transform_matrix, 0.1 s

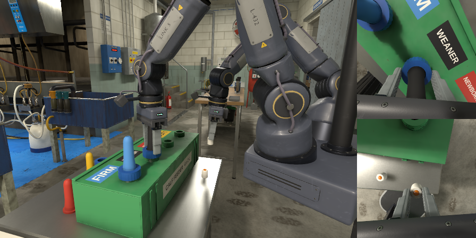R 340 148 124, 9 9 -99, 71 -71 0, 21. L 306 432 155, 0 0 -100, 99 -11 0, 53. Base. Camera -215 736 382, 77 -59 -23, -61 -79 0
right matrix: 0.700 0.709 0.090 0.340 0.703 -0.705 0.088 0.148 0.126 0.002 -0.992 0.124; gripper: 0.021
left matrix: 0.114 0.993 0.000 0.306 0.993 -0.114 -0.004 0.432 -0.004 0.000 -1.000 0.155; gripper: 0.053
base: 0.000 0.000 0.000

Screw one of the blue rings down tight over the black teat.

right matrix: 0.642 0.762 0.083 0.347 0.756 -0.648 0.094 0.159 0.125 0.002 -0.992 0.161; gripper: 0.015
left matrix: 0.583 0.812 0.005 0.307 0.812 -0.583 -0.003 0.433 0.000 0.006 -1.000 0.156; gripper: 0.044
